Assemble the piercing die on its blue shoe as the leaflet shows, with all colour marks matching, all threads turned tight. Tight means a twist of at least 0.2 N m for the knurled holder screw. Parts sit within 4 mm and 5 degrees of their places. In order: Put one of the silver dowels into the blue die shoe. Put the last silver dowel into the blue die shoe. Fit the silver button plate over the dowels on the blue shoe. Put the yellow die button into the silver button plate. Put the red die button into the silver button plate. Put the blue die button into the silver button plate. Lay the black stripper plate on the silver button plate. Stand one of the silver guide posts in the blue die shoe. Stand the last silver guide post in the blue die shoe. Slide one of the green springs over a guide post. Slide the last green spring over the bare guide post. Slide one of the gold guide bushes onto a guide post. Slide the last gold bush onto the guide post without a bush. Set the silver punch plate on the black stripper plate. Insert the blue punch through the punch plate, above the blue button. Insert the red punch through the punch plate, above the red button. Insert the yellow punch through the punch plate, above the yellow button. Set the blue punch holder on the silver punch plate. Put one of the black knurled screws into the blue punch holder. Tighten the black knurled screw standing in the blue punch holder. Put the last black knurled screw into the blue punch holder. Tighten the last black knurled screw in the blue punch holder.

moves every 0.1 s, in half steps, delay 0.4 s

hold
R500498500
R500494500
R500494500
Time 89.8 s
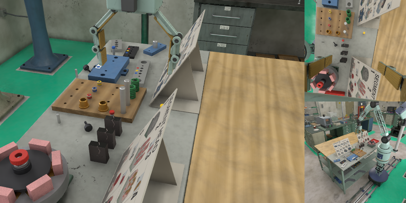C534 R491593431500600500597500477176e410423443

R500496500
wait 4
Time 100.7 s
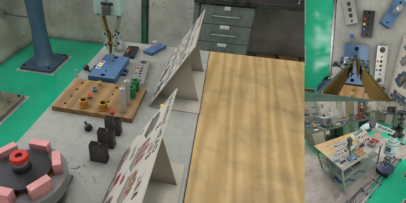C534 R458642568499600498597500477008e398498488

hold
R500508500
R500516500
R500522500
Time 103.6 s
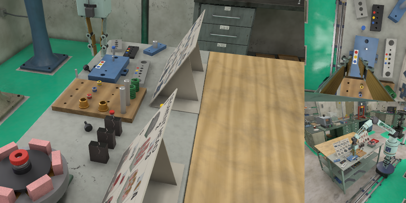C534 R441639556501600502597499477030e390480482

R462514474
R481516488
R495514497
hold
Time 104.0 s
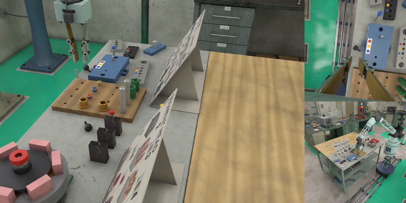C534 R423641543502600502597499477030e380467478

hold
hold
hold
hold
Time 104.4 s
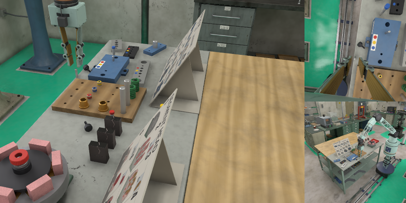C534 R420644542500600501597500477030e380467478

R500512500
R502526501
R501538503
R499538502
R498530499
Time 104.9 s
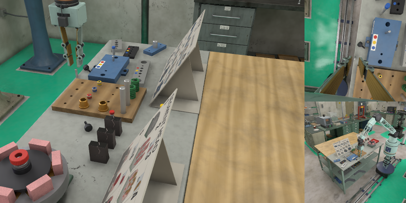C534 R420644542500600500597500478030e380468479

R501518498
R501506498
R500502500
hold
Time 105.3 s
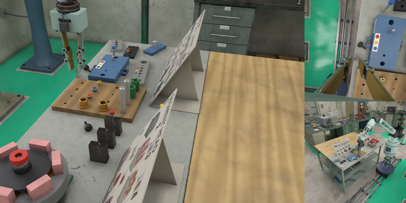C534 R420651542500600500597500477030e382473481

R500500500500500500470
hold
hold
hold
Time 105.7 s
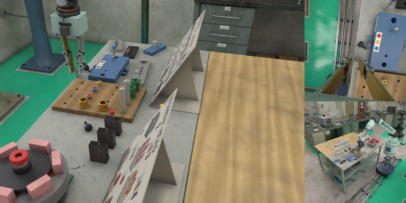C534 R420653542500600500597500478030e382474482

hold
hold
hold
hold
R500478500
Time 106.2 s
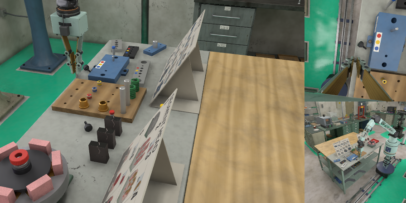C534 R420653542500600500597500478009e382474482

R500456500
R502434501
R509430501
R529442502
R552464504
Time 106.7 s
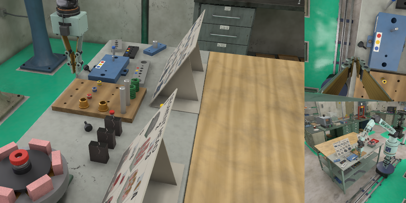C534 R420652542500600500597500478008e382473482

R578488506
R593498506
R600502506
R592506508
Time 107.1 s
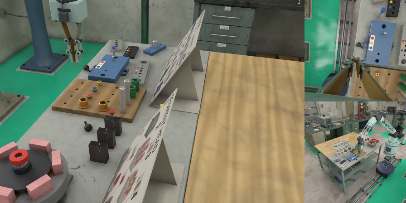C534 R423638542501600501597500478008e380465476

R572518505
R550534503
R523536500
R508528503
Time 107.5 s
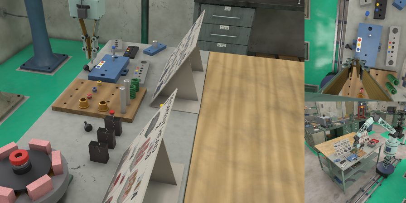C534 R441636543498600499597502478008e390471475

R500514500
hold
hold
hold
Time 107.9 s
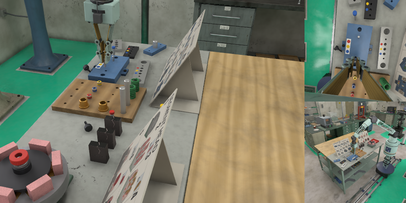C534 R452642544498600500597502477008e397479475

R499508502
R499516502
R500522500
R500520500
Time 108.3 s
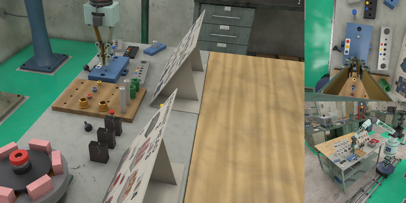C534 R452643544500600500597500478008e397480476

R500518500
R500518500
R500512500
hold
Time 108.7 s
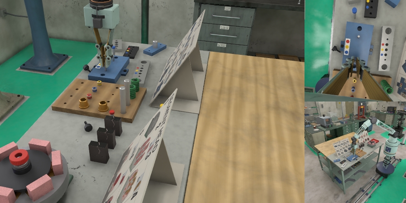C534 R452647544500600500597500478008e398482477

hold
R500504500500500500513
hold
hold
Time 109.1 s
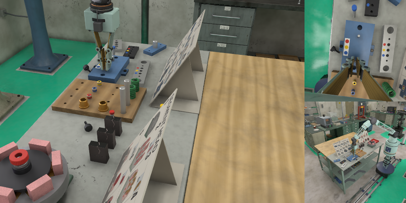C534 R452649544500600500597500477008e398483478

hold
hold
hold
hold
hold
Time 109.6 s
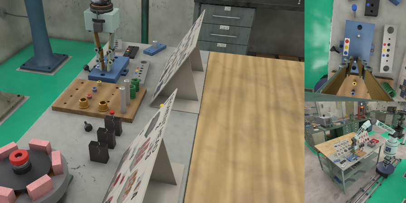C534 R452650544500600500597500478022e398484478

R500484500
R500466500
R498452499
R500454500
R500466500
R500478500
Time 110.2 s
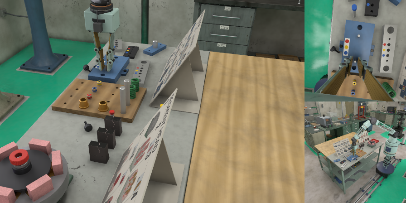C534 R452649544500600500597500477022e398483477

R500490500
hold
hold
hold
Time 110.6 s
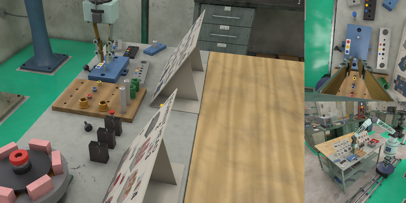C534 R452640544500600501597500478022e396477475

hold
B504500500
B516501500
B531501500
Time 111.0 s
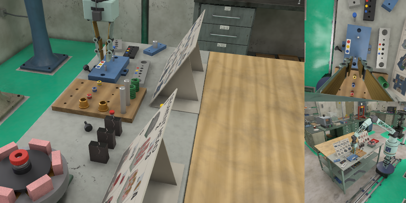C534 R452638544500600500597500478022e396477474

B543500500
B548500500
B545500500
B536500501
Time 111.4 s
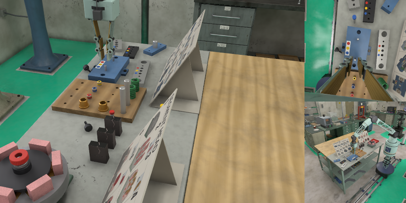C534 R453638548500600501597500477022e396477477

B521501500
hold
hold
R501498498
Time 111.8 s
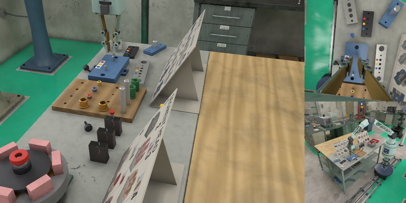C534 R457639567500600500597500478022e401477495

hold
hold
hold
R499500528500496500540
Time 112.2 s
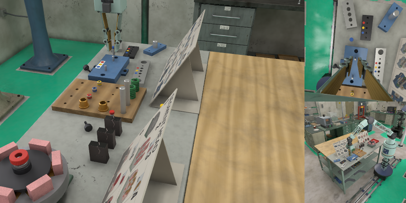C534 R458638570500600500597500477022e402477501

R497500557500490500540
R496504589500486500540
R495504603500484500540
R497504599500484500530
R495504584501486498500
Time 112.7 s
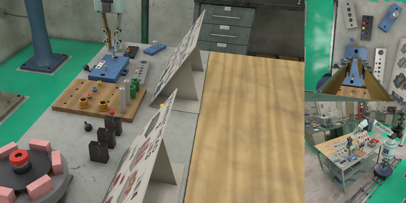C534 R458638571500600500598500478022e401478501

R498504564504488498500
R498506556504490498500
R499516573504488498500
R498530593503486499500
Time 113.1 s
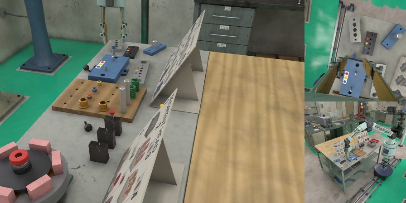C534 R457638593499600498600501491076e399494514

R495542596503484499500
R496546582503486499500
R499536558504490498500
R500526538506494499500
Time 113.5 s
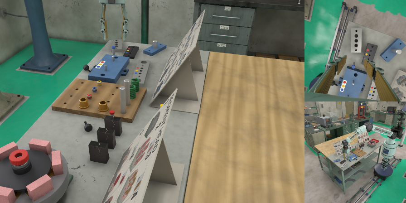C534 R457639605500600499600500498076e398502519

R498510518
hold
hold
hold
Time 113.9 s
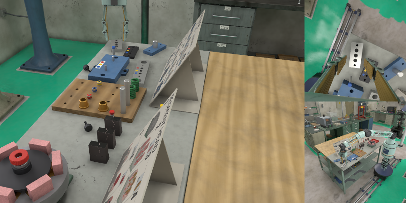C534 R456648622499600498600501508076e398526528

hold
hold
R502520501
R502538501
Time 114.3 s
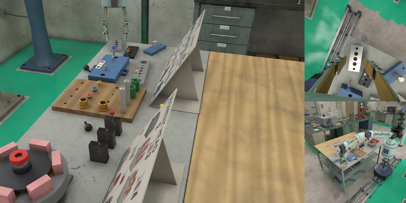C534 R456649624500600500600500509076e397527529

R500546500
R500532500
R500514500
R500508500
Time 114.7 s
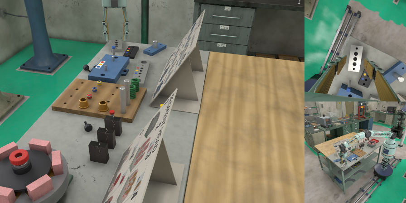C534 R456650624500600500600500509076e398527529

hold
R500500500500500500468
hold
hold
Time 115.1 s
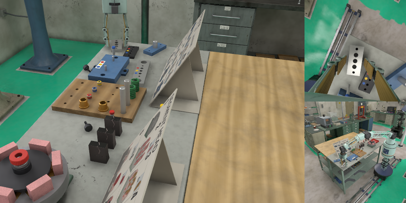C534 R456657624500600500600500509076e398532530

hold
hold
hold
hold
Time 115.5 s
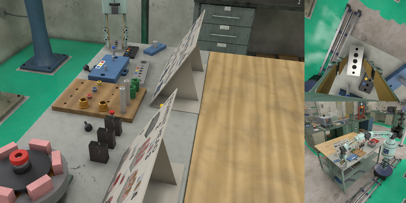C534 R456657624500600500600500509063e398532530

hold
R500476500
R500450500
R500420500
R500406496
R501418479500502500500
